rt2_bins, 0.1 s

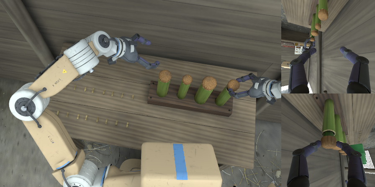R 487 -210 1026, 30 55 -78, -87 49 1, 38, tips 0 -26 145, 0 28 146. L 479 129 1197, 37 -64 -67, 87 50 0, 67, tips 0 42 146, 0 -41 146. Base. Camera -6 85 2091, 35 6 -94, 17 -99 0

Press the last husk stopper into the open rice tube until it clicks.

0 128 128 125 128 128 128 208 128 128 128 128 128 128 128 128 128 128 128 128 120 128 128 128 128 128 128 128 128 128
